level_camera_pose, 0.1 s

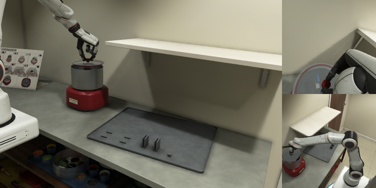R -302 259 1373, -10 97 24, 92 0 38, 9, tips 22 45 176, 22 88 177, 9 64 89, -14 60 79, -31 59 72. Base. Camera 1355, 2 32 95, 100 -5 0
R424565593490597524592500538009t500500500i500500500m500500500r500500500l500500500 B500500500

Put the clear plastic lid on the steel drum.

R424565593490597524592500539000t501512497i502489497m500500501l501500500
